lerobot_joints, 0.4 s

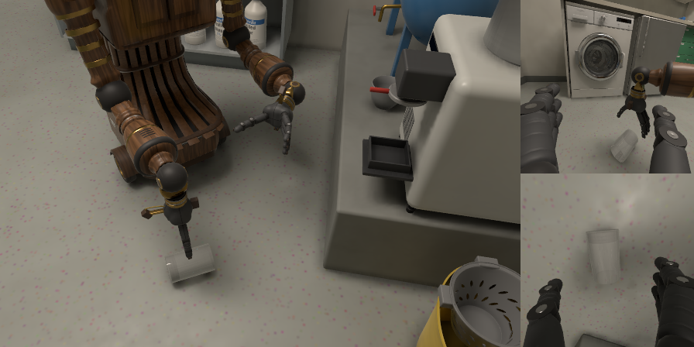R joints 9 -5 77 -5 -87 -165, 497 -195 194, 0 0 -100, -97 24 0, 126, tips 0 -75 145, 23 74 147, 0 74 147, -23 74 147. L joints -11 9 98 100 -59 -3, 491 87 427, 50 -87 0, -87 -50 0, 126, tips 0 76 145, 23 -74 147, 0 -74 147, -23 -74 146. Torso joints 313. Camera 1199 -434 1166, -57 42 -71, 57 82 2
{"right_j1.pos": 9.3, "right_j2.pos": -5.2, "right_j3.pos": 77.2, "right_j4.pos": -5.2, "right_j5.pos": -86.6, "right_j6.pos": -165.0, "right_grip.pos": 100, "right_thumb_x.pos": 0.0, "right_thumb_y.pos": -75.3, "right_thumb_z.pos": 145.1, "right_index_x.pos": 23.0, "right_index_y.pos": 73.7, "right_index_z.pos": 146.7, "right_middle_x.pos": 0.0, "right_middle_y.pos": 73.6, "right_middle_z.pos": 146.7, "right_ring_x.pos": -23.0, "right_ring_y.pos": 73.6, "right_ring_z.pos": 146.7, "left_j1.pos": -10.8, "left_j2.pos": 8.9, "left_j3.pos": 98.5, "left_j4.pos": 100.2, "left_j5.pos": -58.8, "left_j6.pos": -2.8, "left_grip.pos": 100, "left_thumb_x.pos": 0.0, "left_thumb_y.pos": 75.9, "left_thumb_z.pos": 145.0, "left_index_x.pos": 23.0, "left_index_y.pos": -73.6, "left_index_z.pos": 146.5, "left_middle_x.pos": 0.0, "left_middle_y.pos": -73.6, "left_middle_z.pos": 146.5, "left_ring_x.pos": -23.0, "left_ring_y.pos": -74.1, "left_ring_z.pos": 146.4, "t1.pos": 313.4}

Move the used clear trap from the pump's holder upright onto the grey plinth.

{"right_j1.pos": 9.1, "right_j2.pos": -5.3, "right_j3.pos": 79.2, "right_j4.pos": -5.3, "right_j5.pos": -88.4, "right_j6.pos": -165.1, "right_grip.pos": 100, "right_thumb_x.pos": 0.0, "right_thumb_y.pos": -75.3, "right_thumb_z.pos": 145.1, "right_index_x.pos": 23.0, "right_index_y.pos": 73.6, "right_index_z.pos": 146.8, "right_middle_x.pos": 0.0, "right_middle_y.pos": 73.6, "right_middle_z.pos": 146.8, "right_ring_x.pos": -23.0, "right_ring_y.pos": 73.6, "right_ring_z.pos": 146.8, "left_j1.pos": -11.0, "left_j2.pos": 9.2, "left_j3.pos": 100.3, "left_j4.pos": 99.5, "left_j5.pos": -58.5, "left_j6.pos": -0.9, "left_grip.pos": 100, "left_thumb_x.pos": 0.0, "left_thumb_y.pos": 76.7, "left_thumb_z.pos": 144.9, "left_index_x.pos": 23.0, "left_index_y.pos": -73.8, "left_index_z.pos": 146.4, "left_middle_x.pos": 0.0, "left_middle_y.pos": -73.8, "left_middle_z.pos": 146.1, "left_ring_x.pos": -23.0, "left_ring_y.pos": -74.3, "left_ring_z.pos": 146.4, "t1.pos": 275.4}
